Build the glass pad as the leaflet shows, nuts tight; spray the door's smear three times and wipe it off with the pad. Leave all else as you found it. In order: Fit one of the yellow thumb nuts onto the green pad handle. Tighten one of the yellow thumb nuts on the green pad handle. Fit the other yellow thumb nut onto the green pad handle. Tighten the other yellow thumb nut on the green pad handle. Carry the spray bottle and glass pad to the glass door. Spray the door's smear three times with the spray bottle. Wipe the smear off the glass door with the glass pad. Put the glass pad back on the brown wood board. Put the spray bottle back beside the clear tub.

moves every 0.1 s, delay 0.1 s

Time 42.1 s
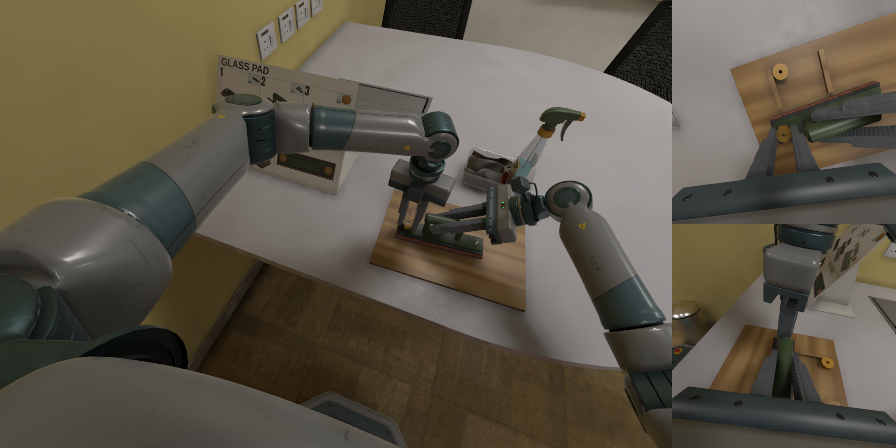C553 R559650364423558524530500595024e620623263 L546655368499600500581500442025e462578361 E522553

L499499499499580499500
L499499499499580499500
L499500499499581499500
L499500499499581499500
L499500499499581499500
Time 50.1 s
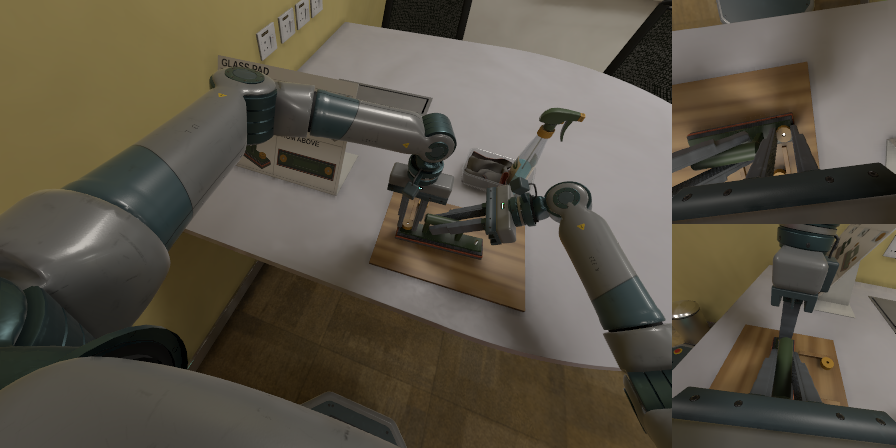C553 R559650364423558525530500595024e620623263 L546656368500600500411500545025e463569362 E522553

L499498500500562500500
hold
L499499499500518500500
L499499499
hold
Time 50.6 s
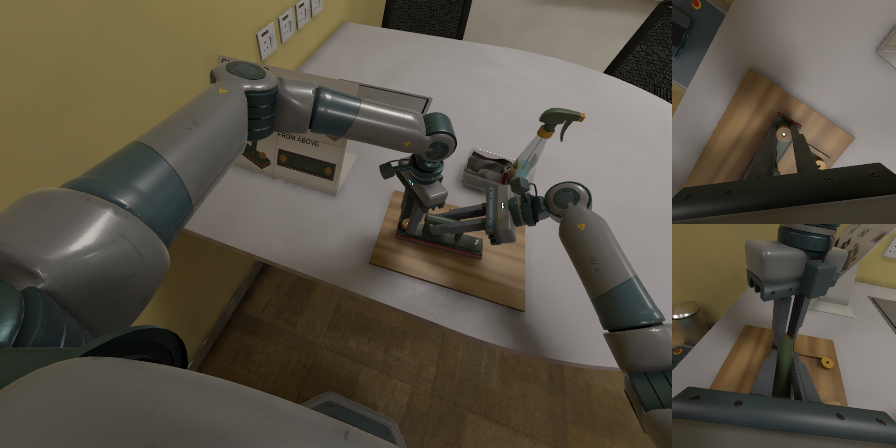C553 R559650364423558525530500595024e620623263 L546656368500600499465501594025e464567363 E522553

hold
hold
L499498499500487500510
L499498499500473500508
L500499499500453500500
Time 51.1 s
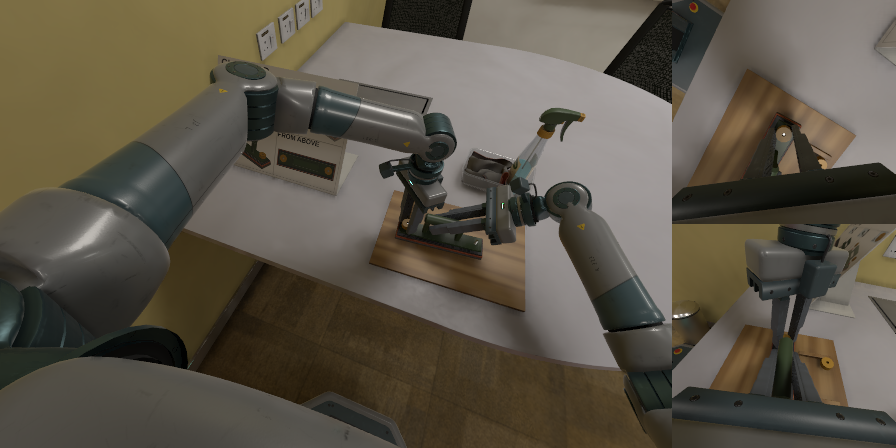C553 R559650364423558524530500595024e620623263 L546656368500600499465501594035e464567363 E522553

L500499499500438501500
L500499500500428501500e502504499
L500499500500424501500
L500499500500422500500
L499499499500421500500
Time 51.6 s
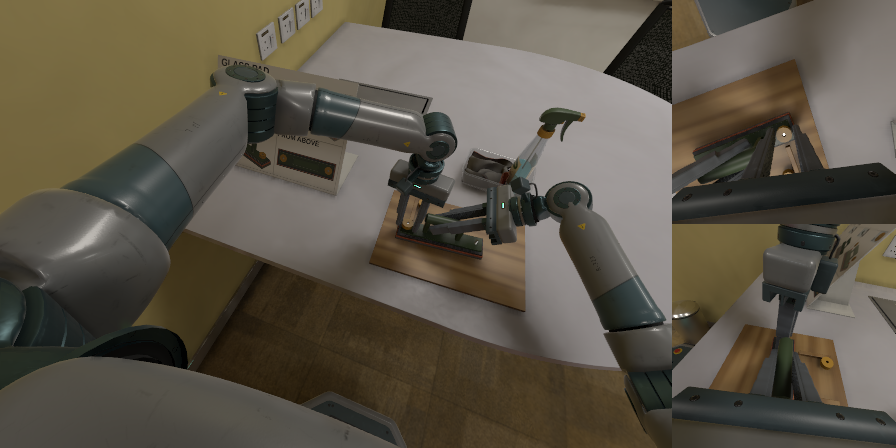C553 R560650364423558525530500595024e620623263 L546656368500600499410500543033e464568362 E522553

L499499499501421500500
L500499499500421501500
L500499499500421501500
L499500499500421501500
L499499499500421500500
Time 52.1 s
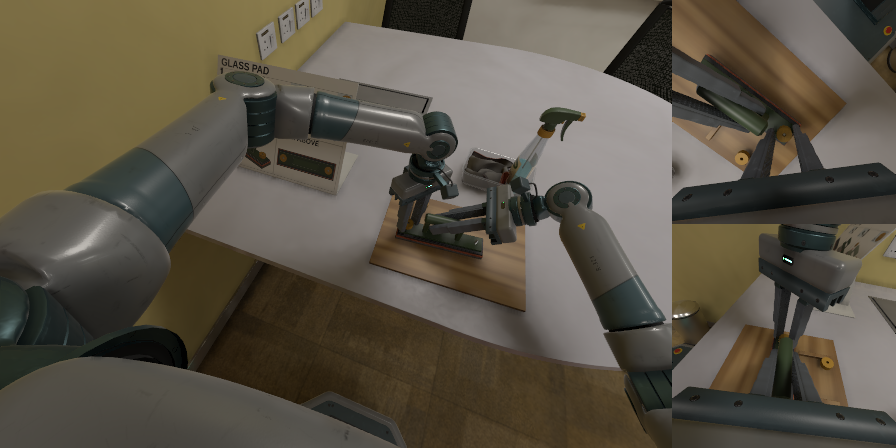C553 R559650364423558525530500595024e620623263 L546656368500600499418499443033e463571362 E522553

L499499500501421500500
L499499499500421500500
L499499499500421501500
L499499499500430501500
L499499500500451501500
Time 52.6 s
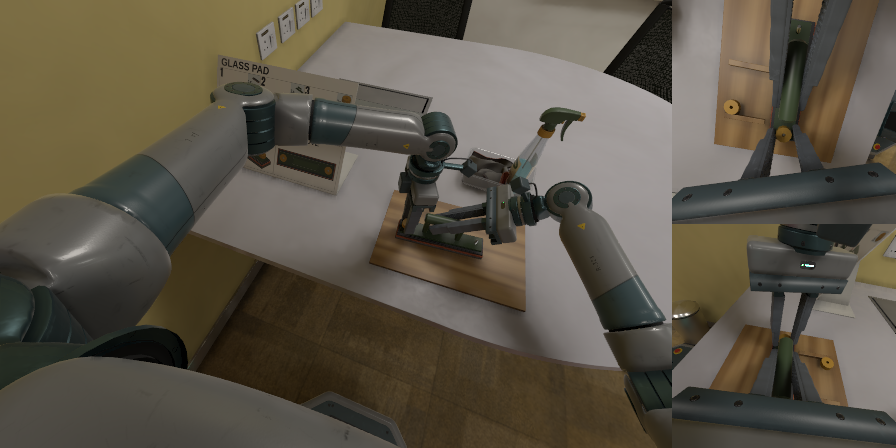C553 R559650364423558525530500595024e620623263 L546656368500600499508499400033e462575361 E522553

hold
hold
hold
hold
hold
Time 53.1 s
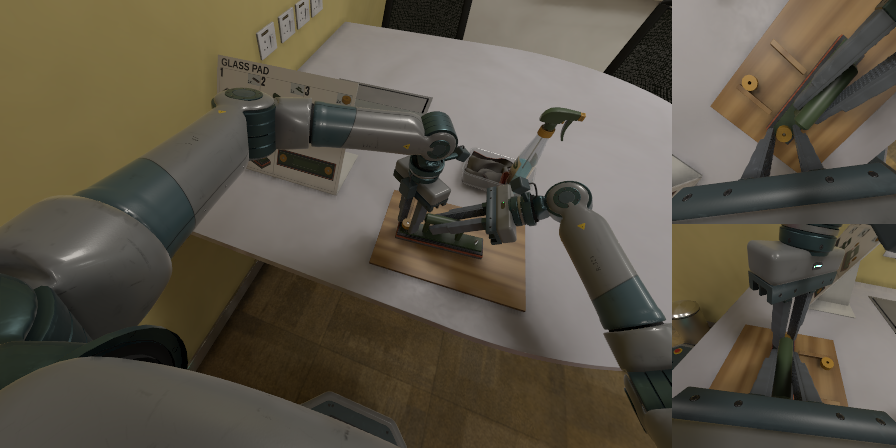C553 R559650364423558524530500595024e620623263 L546656368500600499549499413033e462576361 E522553

L499499499501512499467
L499499499501527499500
L499499499500545499500
L499499499500558500500
L499499499500566500500
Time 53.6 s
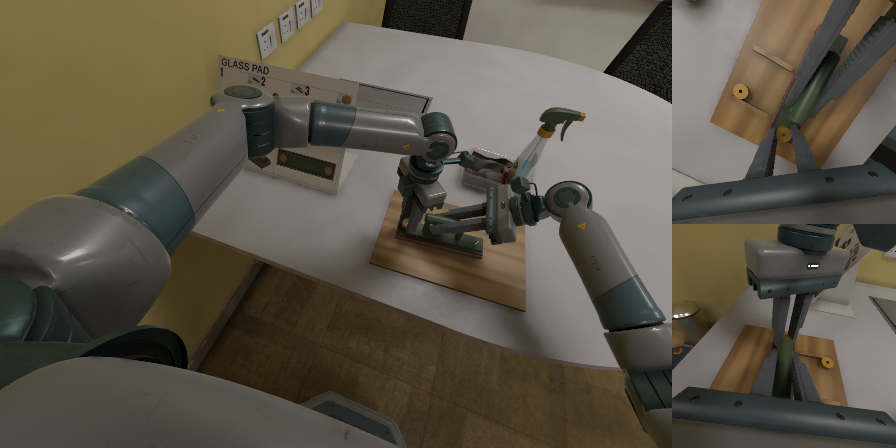C553 R559650364423558524530500595024e620623263 L546656368500600499522499402026e462576361 E522553

L499499499500570500500
L499499499500572500500
L499499499500572499500
L499498499500572499500
L499498499499572499500
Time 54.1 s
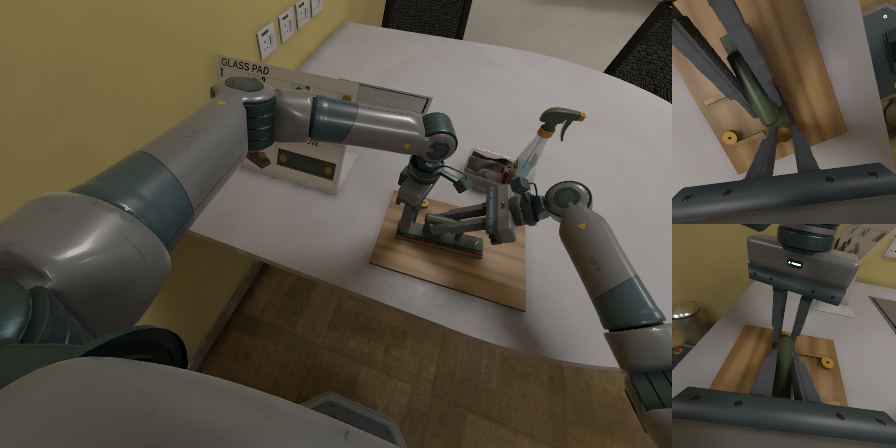C553 R559650364423558524530500595024e620623263 L546656368500600500435500424026e463572362 E522553

L499498499500573500500
L499498499500573500500
L499498499500573500500
L499499499500573499500
L500499499500572499500
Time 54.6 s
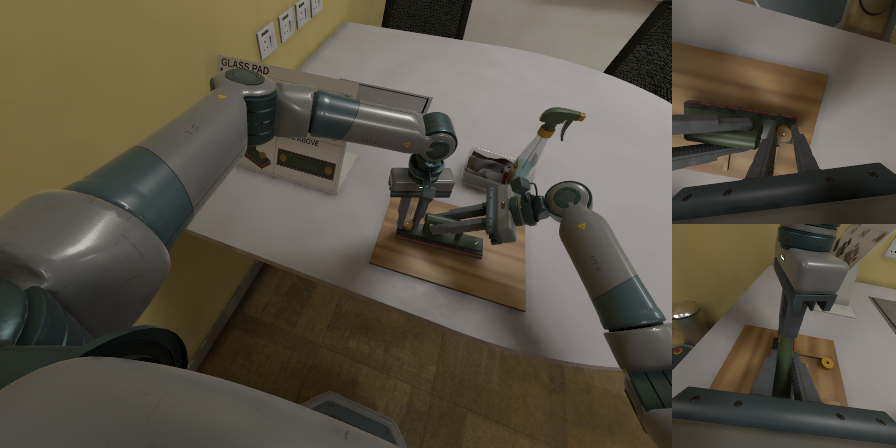C553 R559650364422558524530500595024e620623263 L546656368500600499401500510026e463570362 E522553

L500498499500569499500
L500498499500551499500
hold
L499498499500513500500
hold
